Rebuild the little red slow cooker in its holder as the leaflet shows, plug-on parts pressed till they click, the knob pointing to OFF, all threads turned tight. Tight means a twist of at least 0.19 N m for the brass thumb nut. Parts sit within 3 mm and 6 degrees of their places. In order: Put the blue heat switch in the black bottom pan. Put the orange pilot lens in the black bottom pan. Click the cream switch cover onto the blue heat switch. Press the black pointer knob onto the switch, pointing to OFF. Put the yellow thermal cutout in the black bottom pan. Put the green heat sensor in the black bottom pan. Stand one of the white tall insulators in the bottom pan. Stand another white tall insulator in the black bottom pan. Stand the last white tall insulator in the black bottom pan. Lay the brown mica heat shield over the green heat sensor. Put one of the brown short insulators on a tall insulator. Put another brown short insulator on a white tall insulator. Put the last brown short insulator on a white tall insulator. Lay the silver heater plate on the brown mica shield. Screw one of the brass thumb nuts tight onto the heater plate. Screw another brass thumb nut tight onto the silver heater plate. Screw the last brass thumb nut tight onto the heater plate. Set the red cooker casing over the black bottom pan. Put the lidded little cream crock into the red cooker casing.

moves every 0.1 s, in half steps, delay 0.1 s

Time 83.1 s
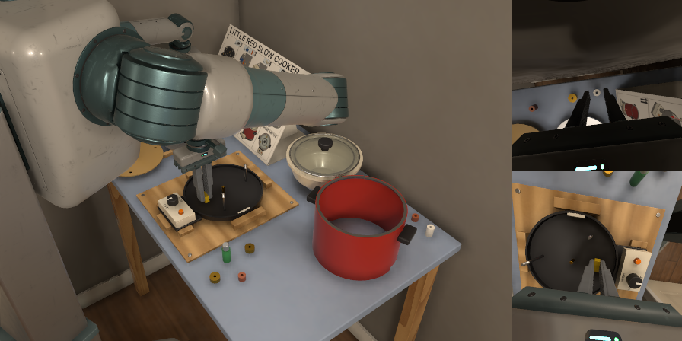C539 R462730503500600499418500442012e531631465 L434726625492599511582500558033e386637554

R501516497
R501520497
R501524497
R501526497
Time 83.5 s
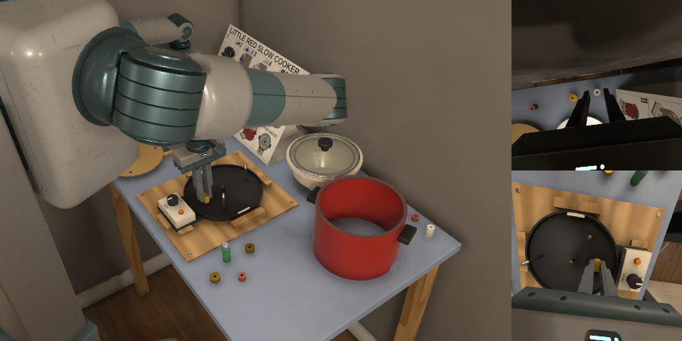C539 R462731503500600500419500442012e531631465 L434726625492599511582500558033e386637554

R502500499
hold
hold
hold
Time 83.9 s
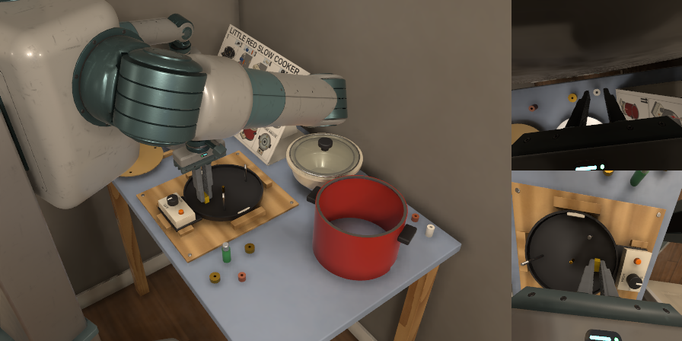C539 R462731503500600500419500442012e531632465 L434726625492599511582500558033e387637554

hold
hold
R501500497500500500511
hold
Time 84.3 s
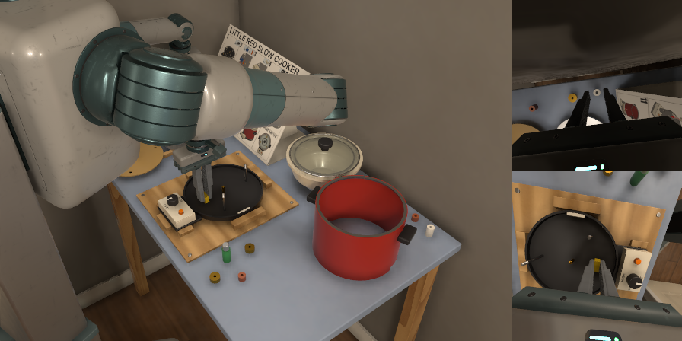C539 R462731503500600500419500442017e531632465 L434726625492599511582500558033e386637554

R500496496
R502472495
R503440489
R510412472
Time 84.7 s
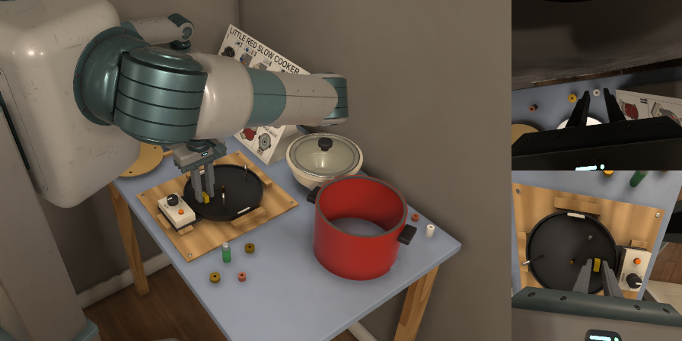C539 R462729503500600499419500442023e531631465 L434726625492599511582500558033e386637554

R518402448
R530418413
R540446385500500500512e572472443
R547478364e574490424
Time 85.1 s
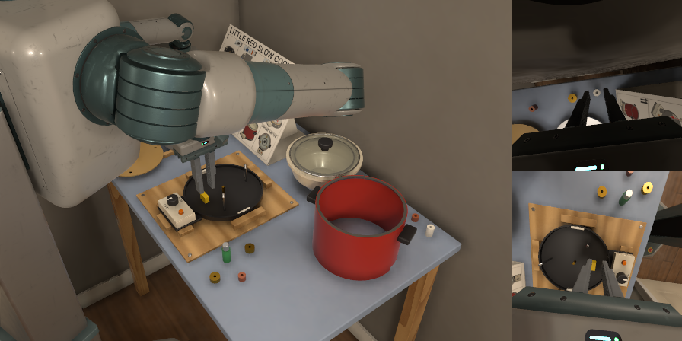C539 R465716495500600500418500442028e538624463 L434726625492599511582500558033e386637554

R551502355e572504412
R551516350e568516400
R550520353e563518396
R545520365e556516399
